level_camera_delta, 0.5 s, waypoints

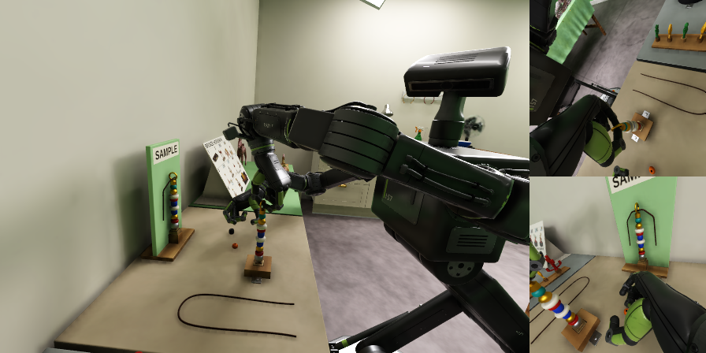R -41 332 652, 11 63 -77, -99 0 -14, 25, tips 16 19 107, 16 75 108, 6 44 74, -10 40 66, -22 39 60. L 10 235 561, -23 96 15, -80 -27 54, 0, tips 18 -38 105, 19 -54 106, 6 -43 70, -10 -42 60, -22 -40 54. Base. Camera 408, 2 26 96, 100 -6 0

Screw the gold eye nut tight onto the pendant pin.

R501500500500500500501t500500500i500501500m500500500r500500500l500500500 L496479499500431500504t500505502i499493502m500500503r500501506l501501505 B500500500
